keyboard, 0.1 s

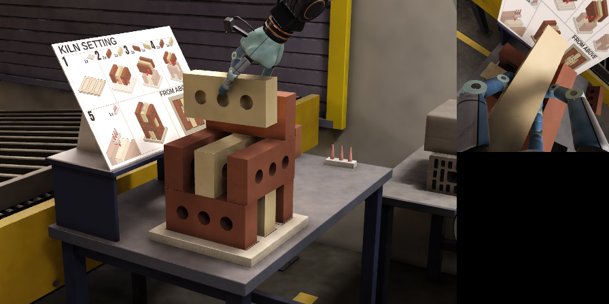R 10 285 1460, -56 76 31, 44 -4 90, 37, tips 0 -42 147, 6 18 140, -10 16 141. Base. Camera 633, 0 29 96, 100 0 0

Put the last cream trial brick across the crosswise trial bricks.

> f6 x15
